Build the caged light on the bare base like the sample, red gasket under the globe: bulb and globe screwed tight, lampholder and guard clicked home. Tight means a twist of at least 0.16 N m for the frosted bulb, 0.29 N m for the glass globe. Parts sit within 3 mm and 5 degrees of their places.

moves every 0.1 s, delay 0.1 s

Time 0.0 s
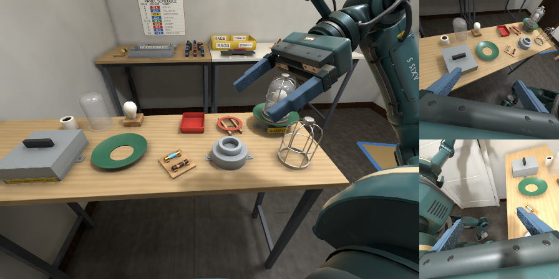C538 R518532319421555474473506596110e606559311 L384525298545566560582495443110e370538208 E473539

hold
B500500495
B500499484
B500498468
B500497453
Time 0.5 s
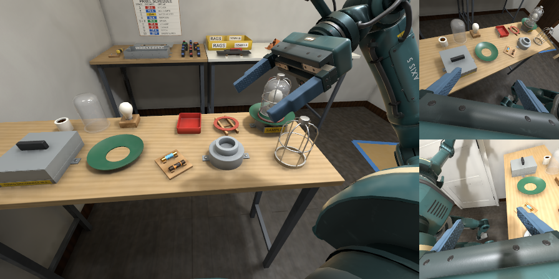C538 R518532319421555474473506596110e605559313 L384525298545566560582495443110e370538207 E473539

B501497441
B501496434
B500496430
B500496430
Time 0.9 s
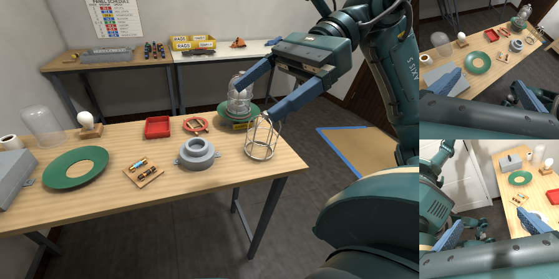C538 R518532319421555474473506596110e603559314 L384525298545566560582495443110e370538205 E473539

B500497435
B500497444
B500497455
B501498470
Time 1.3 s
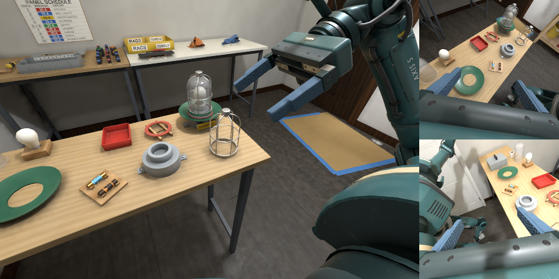C538 R518532319421555474473506596110e606559311 L384525298545566560582495443110e370538209 E473539

B501499486
hold
hold
hold
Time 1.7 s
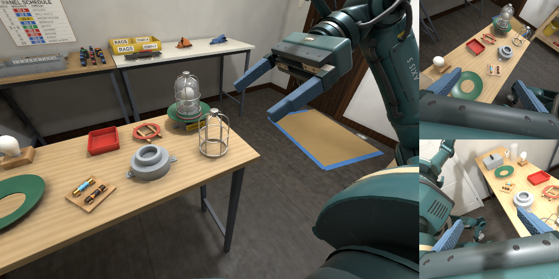C538 R518532319421555474473506596110e606559311 L384525297545566560582495443110e370538209 E473539

hold
E501500
E514501
E541504
E574507
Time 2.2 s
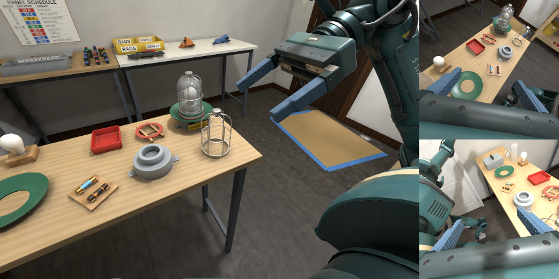C538 R521532319420555476475506597110e608559308 L386525301547566559581495441110e369538212 E474539

E600509
E609509
E597508
E567506
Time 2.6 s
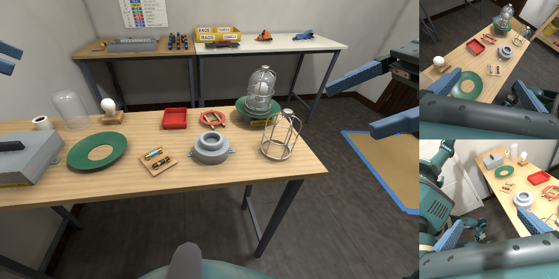C540 R558531301418555514520506598110e631558254 L429524345568566532547495412110e375537272 E500541

hold
hold
hold
hold
